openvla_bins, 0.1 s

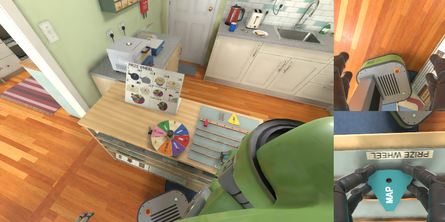R 354 295 720, -2 62 79, -94 -28 20, 39, tips 19 -28 145, 18 26 145, -18 38 146, -18 -40 147. L -433 636 669, -2 62 79, -4 -79 61, 126, tips 18 74 147, 18 -74 147, -18 -74 147, -18 74 147. Base. Head -20 52. Camera 1616, 2 -62 -79

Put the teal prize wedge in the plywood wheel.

128 128 128 128 128 128 36 128 128 128 128 128 128 128 128 128 128 128 128 128 128 128 128 128 128 255 128 128 128 128 128 128 128 128 128 128 128 128 128 128 128 128 128
